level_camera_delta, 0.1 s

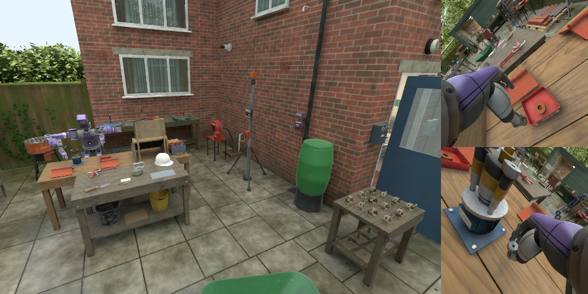R -2226 1248 2864, 0 100 0, 79 0 -61, 19, tips 15 31 124, 24 65 125, 6 64 124, -10 41 58. L -1779 1094 3088, 10 100 1, -43 3 90, 49, tips 15 -3 124, 15 -90 125, 6 -44 74, -10 -40 66. Base. Camera 2097, 0 34 94, 100 -1 0

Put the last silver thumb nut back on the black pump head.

R531460493500457500485t501511497i499493498m500495498r500501499 L500500500t500500500i500500500m500500500r500500500 B500500500
